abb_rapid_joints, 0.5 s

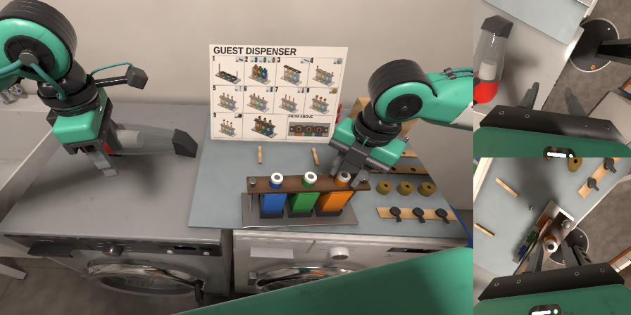R joints 103 76 -95 140 98 -92 -62, 364 -307 173, -1 0 -100, -80 -59 1, 37. L joints 103 45 -84 124 -74 97 -8, 443 158 251, 0 0 -100, -100 -3 0, 54. Torso joints 630. Base. Camera 130 -16 568, 64 -13 -76, -20 -98 0
T_ROB_R: MoveAbsJ [103.4,75.6,-95.5,140.2,98.3,-92.3,-61.8], vmax, fine, tool0;
T_ROB_R: g_MoveTo 36.8;
T_ROB_L: MoveAbsJ [102.9,44.6,-84.0,123.8,-74.1,97.4,-7.8], vmax, fine, tool0;
T_ROB_L: g_MoveTo 54.0;
Set_torso [630.2];
Set_base [0.0,0.0,0.0];

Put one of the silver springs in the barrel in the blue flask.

T_ROB_R: MoveAbsJ [103.2,73.3,-93.7,131.3,99.2,-94.3,-68.2], vmax, fine, tool0;
T_ROB_R: g_MoveTo 36.2;
T_ROB_L: MoveAbsJ [102.9,44.6,-84.1,123.8,-74.1,97.4,-7.9], vmax, fine, tool0;
